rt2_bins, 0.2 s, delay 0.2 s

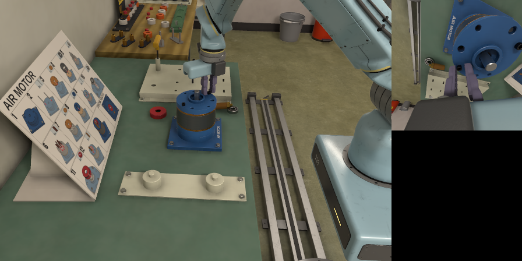R 456 -227 113, 0 0 -100, 85 53 0, 14. Base. Camera 463 624 574, 3 -81 -58, -100 -5 2

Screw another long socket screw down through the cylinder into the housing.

0 129 127 128 128 127 204 204 128 128 128
